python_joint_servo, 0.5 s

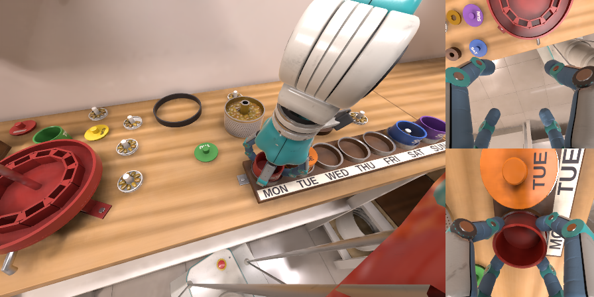R joints 64 48 -106 135 42 -77 -9, 246 -204 45, 12 -6 -99, -50 86 -12, 52, tips 0 -32 123, 32 0 123, 0 34 123, -33 0 123. L joints 104 82 -103 137 -80 69 -5, 314 277 266, 0 -1 -100, 25 -97 0, 76, tips 0 45 123, 45 0 123, 0 -45 123, -45 0 123. Torso joints 586. Base. Head -30 52. Camera 141 -37 313, 54 -31 -78, -50 -87 0
right.servo_j([1.120, 0.837, -1.843, 2.364, 0.741, -1.338, -0.157])
right.gripper.move(0.052)
right.move_thumb(0.000, -0.032, 0.123)
right.move_index(0.032, 0.000, 0.123)
right.move_middle(0.000, 0.034, 0.123)
right.move_ring(-0.033, 0.000, 0.123)
left.servo_j([1.816, 1.429, -1.800, 2.394, -1.403, 1.201, -0.085])
left.gripper.move(0.076)
left.move_thumb(0.000, 0.045, 0.123)
left.move_index(0.045, 0.000, 0.123)
left.move_middle(0.000, -0.045, 0.123)
left.move_ring(-0.045, 0.000, 0.123)
torso.move(0.586)
base.move(0.000, 0.000, 0.000)
head.move(-0.519, 0.902)

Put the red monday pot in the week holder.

right.servo_j([1.124, 0.840, -1.841, 2.368, 0.746, -1.340, -0.157])
right.gripper.move(0.061)
right.move_thumb(0.000, -0.037, 0.123)
right.move_index(0.037, 0.000, 0.123)
right.move_middle(0.000, 0.039, 0.123)
right.move_ring(-0.038, 0.000, 0.123)
left.move_index(0.044, 0.000, 0.123)
left.move_middle(0.000, -0.044, 0.123)
left.move_ring(-0.044, 0.000, 0.123)
